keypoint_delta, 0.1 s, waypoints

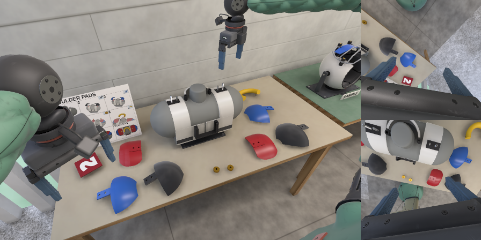R 180 365 741, 0 100 0, 70 0 71, 110. L -218 342 224, 0 100 0, -70 0 -72, 110. Base. Camera 827, -4 67 74, 100 6 0

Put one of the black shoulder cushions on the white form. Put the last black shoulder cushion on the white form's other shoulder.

hold
